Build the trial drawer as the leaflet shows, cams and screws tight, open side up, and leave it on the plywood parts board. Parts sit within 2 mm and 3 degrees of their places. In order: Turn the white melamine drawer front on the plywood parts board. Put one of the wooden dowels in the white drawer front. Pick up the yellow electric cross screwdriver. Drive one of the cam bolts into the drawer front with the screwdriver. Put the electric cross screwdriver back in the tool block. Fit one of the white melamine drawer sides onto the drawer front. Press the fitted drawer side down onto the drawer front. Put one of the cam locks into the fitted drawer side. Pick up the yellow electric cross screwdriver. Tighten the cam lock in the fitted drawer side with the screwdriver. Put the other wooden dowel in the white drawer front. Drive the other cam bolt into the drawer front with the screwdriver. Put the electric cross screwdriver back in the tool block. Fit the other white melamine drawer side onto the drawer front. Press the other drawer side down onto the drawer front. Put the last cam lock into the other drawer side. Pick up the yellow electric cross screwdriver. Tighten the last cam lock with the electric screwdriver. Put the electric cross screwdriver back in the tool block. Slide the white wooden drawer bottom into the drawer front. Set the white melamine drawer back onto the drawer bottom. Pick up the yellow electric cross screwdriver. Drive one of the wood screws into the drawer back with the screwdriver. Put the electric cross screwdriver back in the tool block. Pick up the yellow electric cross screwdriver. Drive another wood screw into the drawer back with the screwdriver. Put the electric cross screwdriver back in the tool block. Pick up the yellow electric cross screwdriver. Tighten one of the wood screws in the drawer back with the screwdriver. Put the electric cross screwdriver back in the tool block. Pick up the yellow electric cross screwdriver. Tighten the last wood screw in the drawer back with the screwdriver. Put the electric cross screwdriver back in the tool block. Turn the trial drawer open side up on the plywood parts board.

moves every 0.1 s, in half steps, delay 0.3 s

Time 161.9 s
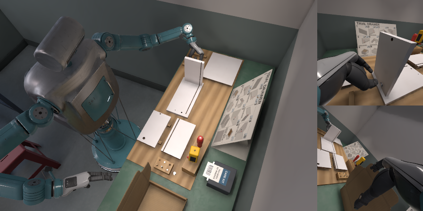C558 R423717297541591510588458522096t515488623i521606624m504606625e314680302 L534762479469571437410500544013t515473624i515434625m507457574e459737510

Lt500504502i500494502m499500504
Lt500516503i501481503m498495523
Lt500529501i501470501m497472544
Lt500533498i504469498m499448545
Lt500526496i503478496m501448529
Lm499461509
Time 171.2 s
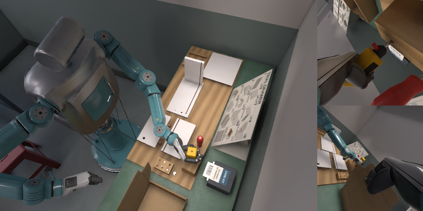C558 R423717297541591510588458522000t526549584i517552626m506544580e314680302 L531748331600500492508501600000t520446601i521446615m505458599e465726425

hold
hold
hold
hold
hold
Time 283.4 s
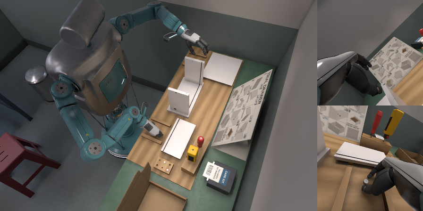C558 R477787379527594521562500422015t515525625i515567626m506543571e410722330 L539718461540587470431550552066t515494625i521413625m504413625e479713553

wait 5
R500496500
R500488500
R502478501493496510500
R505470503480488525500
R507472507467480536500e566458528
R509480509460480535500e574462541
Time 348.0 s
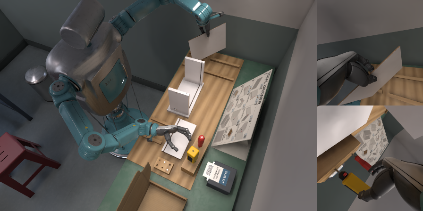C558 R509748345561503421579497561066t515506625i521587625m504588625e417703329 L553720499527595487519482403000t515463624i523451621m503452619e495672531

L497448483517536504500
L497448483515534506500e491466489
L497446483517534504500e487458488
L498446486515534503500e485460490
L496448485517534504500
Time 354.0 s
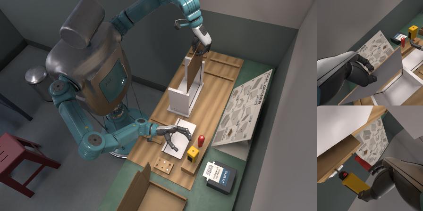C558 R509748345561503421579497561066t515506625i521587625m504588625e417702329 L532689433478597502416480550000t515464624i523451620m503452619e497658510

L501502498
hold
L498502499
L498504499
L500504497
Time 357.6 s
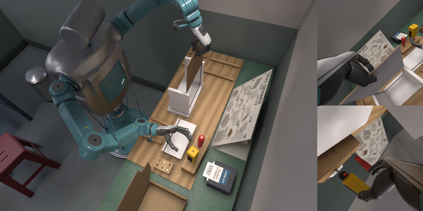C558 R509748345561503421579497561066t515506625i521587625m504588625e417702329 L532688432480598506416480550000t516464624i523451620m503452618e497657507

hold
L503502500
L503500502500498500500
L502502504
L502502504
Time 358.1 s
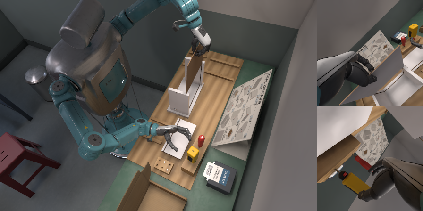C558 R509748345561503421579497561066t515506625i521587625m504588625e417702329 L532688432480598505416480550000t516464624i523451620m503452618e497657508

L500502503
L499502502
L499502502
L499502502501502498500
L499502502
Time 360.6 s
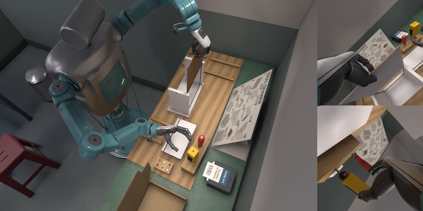C558 R509748345561503421579497561066t515506625i521587625m504588625e417702329 L532692432481598506415480549000t516464624i523452620m503452618e497659508

L500564500
L500570500
L500572500
L500572500
L500570500
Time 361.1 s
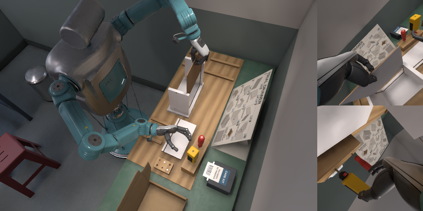C558 R509748345561503421579497561066t515506625i521587625m504588625e417702329 L532705432481598508415480549000t516464624i523452620m503452618e499663509

L500570500e508524503
L500570500e506520502
L500568500
L500562500
L500552500
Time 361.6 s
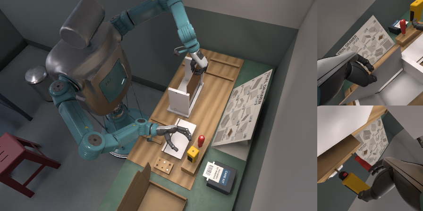C558 R509748345561503421579497561066t515506625i521587625m504588625e417702329 L532724432481598508415480549000t516464624i523452620m503452618e502670511

L500540500
L501526498502500501500
L503514500
L500506500
L499502502498500499500
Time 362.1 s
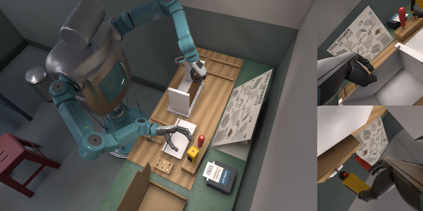C558 R509748345561503421579497561066t515506625i521587625m504588625e417702329 L532739432481598508415480549000t516464624i523452620m503452618e503676511

L497500500498500496500
L497500500498500496500
hold
L501500498500500503500
L503502500502500504500
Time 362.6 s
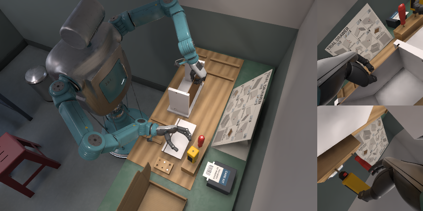C558 R509748345561503421579497561066t515506625i521587625m504588625e417702329 L532742432482598508415480549000t516464624i523452620m503452618e504677511

hold
L500502500
L500504500
L500504500
L500504500
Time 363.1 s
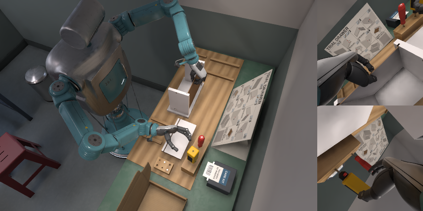C558 R509748345561503421579497561066t515506625i521587625m504588625e417703329 L532742432481598508415479549000t516464624i523452620m503452618e504677510

hold
hold
Lt500488497i498506497m501504498
L500500500t499500500i500501500m500501500
Lt500501500i500499500m500499500
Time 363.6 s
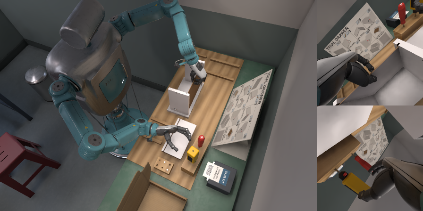C558 R509747345561503421579497561066t515506625i521587625m504588625e417702329 L532743432481598508415480549000t516464624i523452620m503452618e504678510

Lt500501499i500498500m500498500
Lt500501499i500498500m499497500
Lt500502499i501497500m499496500
Lt500506500i501490503m499492503
Lt500504500i500488504m500490505
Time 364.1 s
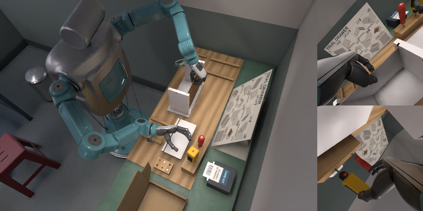C558 R509748345561503421579497561066t515506625i521587625m504588625e417703329 L532742431481598508415479549001t516466625i523450621m503451618e504678510

L500494500i498490503m501490505
L500464500i498495502m501493504
L500430500i498498501m502496502
L500414500
L498418499
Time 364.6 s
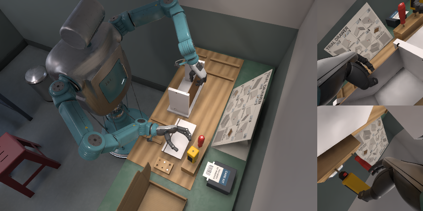C558 R509748345561503421579497561066t515506625i521587625m504588625e417703329 L532742432481598508415479549017t515471624i524438624m502440623e504678510

L498448499
hold
hold
Lm500499500
hold
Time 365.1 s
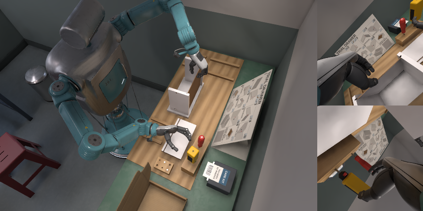C558 R509747345561503421579497561066t515506625i521587625m504588625e417702329 L532724431481598508415480549020t516471624i522436625m504437625e502671511

L500500500
B496501500
B484506500
B470513500
B462517500
L497498505498500499500 B462516500
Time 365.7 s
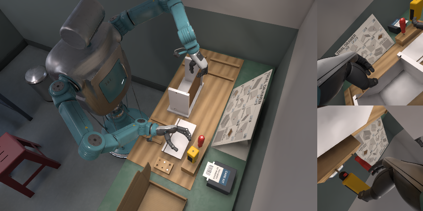C558 R508748345561503421579497561066t515506625i521587625m504588625e417703329 L531724432481598508415479549020t516471624i522436625m504436625e501671511

L501502498 B470512500
B485506500
hold
hold
hold
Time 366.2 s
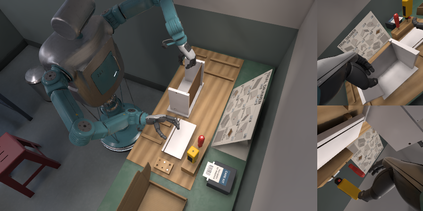C558 R495747361561502421579497561066t515506625i521587625m504588625e404702344 L518724448481598508415480549020t516471624i522436625m504436625e489671526

hold
hold
hold
hold
Rt500497500i500505499m500501500
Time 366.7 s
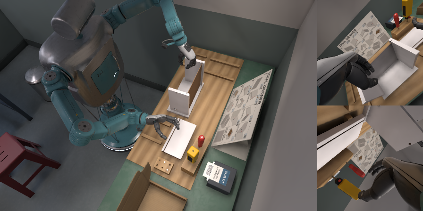C558 R496747360561503421579497561066t515506625i521587625m504588625e404702344 L518724447481598508415480549020t516471624i522436625m504436625e489671527

Rt500484498i500518495m500511498
Rt499470493i500532489m500522495
Rt500464485i500535484m500532489
Rt499471484i500526486m500530487
Rt499485489
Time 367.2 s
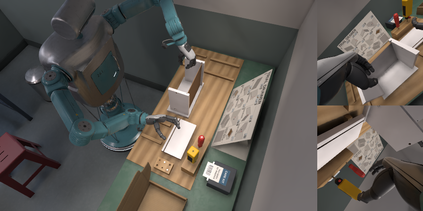C558 R496748360561503421579497561082t515498624i521598623m504593624e404702344 L518724447481598508415480549020t516471624i522436625m504436625e488671527

Rt501494494i500505496m500512492
Rt501498497
Rt501502501i500498502m500499502
R505504503516510502500t500508506i500492507m500491508
R511510505535520503500t500511509m500493506
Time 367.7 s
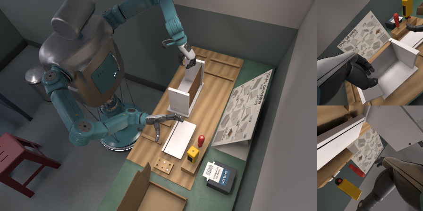C558 R496748360561503421579497561096t515465608i521629607m504628610e404702344 L518724447481598508415480549020t516471624i522436625m504436625e488671527

R514514508545526505500t500512507i500492504m500496500
R514516508547528507500t500499500i500497502m500497502
R514514508547528507500t500498498i500496503m500496503e522506518
R514514505546526504500t500497498i500499502m500498503e520504517
R515512503546528504500t500501500i500498502m500498502e517504514
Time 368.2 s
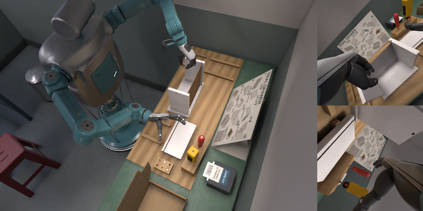C558 R498751361548525416588486546096t515475616i521620614m504622614e406705346 L518724447481598508415480549020t516471624i522436625m504436625e488671527

R514516505548528505500t501504502e515508513
R515516503548526505500t502515507i500489505m500493503e513506512
R515514503546526504500t501500500i500499500m500499500
R514514500545528505500t500504502i500496502m500498501
R513516499545528505500t500494498i500505498m500503499
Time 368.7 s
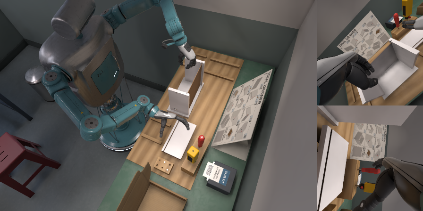C558 R500756363525562426596477513096t515475615i521618617m504619618e411706351 L518724447481598508415480549020t516471624i522436625m504436625e488671527

R514516500546526504500t500497499
R514516500548526505500
R513518499548526505500
R511518498546526504500
R511516498539524503500
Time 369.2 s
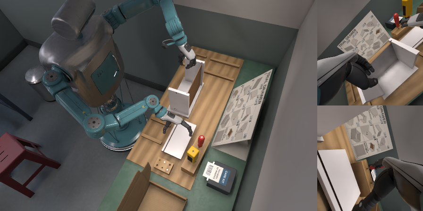C558 R504761364506589455596483479096t515477617i521617617m504618618e414709354 L518724447481598508415480549020t516471624i522436625m504436625e488671527

R508514499535520503500
R504508501522512501500
R503502500507506500500
hold
R500500500
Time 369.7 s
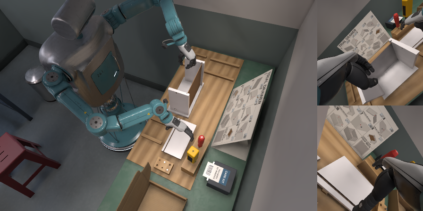C558 R506766366496600491590499456096t516476616i521617617m504618618e416712357 L518724447481598508415480549020t516471624i522436625m504436625e488671527

R498502499
R493528495e495506497
R487560493e491520499
R489572495
R493564495
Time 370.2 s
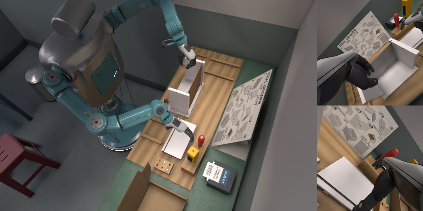C558 R506767366496600492589500454096t516476616i521617617m504618618e416712357 L518724447481598508415480549020t516471624i522436625m504436625e488671527

R497550498
R497540498
R500524497
hold
hold
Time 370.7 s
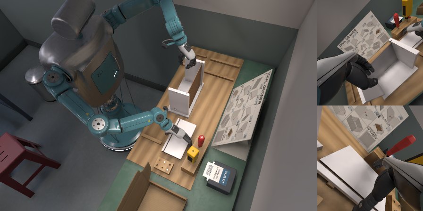C558 R504783364496600492589500454096t516476616i521617617m504618618e415719359 L518724447481598508415480549020t516471624i522436625m504436625e488671527

Rt501498500i500495503m500496505
Rt506501503i500482507m500483506
Rt506510507i501477507m500479505
Rt503517507i500483506m500477503
Rt500529507i500493504m500477501
R499502502t497533508i499482502m499477499
